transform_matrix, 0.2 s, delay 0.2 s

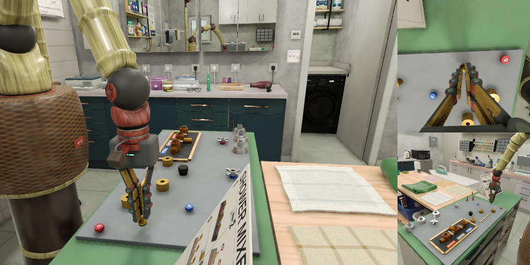R 571 -344 946, 1 0 -100, -100 -1 -1, 5. Base. Camera 777 -818 1307, -14 93 -33, 99 14 -2
matrix: 0.005 -1.000 0.009 0.571 -1.000 -0.005 -0.005 -0.344 0.005 -0.009 -1.000 0.946; gripper: 0.005
base: 0.000 0.000 0.000

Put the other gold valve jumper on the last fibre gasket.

matrix: 0.006 -1.000 0.006 0.567 -1.000 -0.006 -0.005 -0.246 0.005 -0.006 -1.000 0.973; gripper: 0.000
